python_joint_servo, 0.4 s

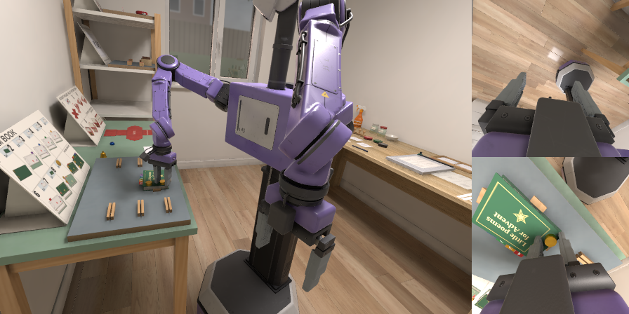R joints 125 51 32 130 -75 -64 -130, 371 -224 817, 0 -1 -100, -58 81 -1, 34. L joints 156 -5 -32 112 37 -61 -25, 426 418 996, 0 0 -100, 0 -100 0, 94. Torso joints 717. Base. Camera 704 587 1294, -60 -70 -38, -78 62 10
right.servo_j([2.180, 0.898, 0.551, 2.269, -1.303, -1.116, -2.270])
right.gripper.move(0.034)
left.servo_j([2.730, -0.080, -0.564, 1.948, 0.644, -1.063, -0.443])
left.gripper.move(0.094)
torso.move(0.717)
base.move(0.000, 0.000, 0.000)

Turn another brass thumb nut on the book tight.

right.servo_j([2.176, 0.907, 0.556, 2.272, -1.307, -1.123, -2.291])
right.gripper.move(0.000)
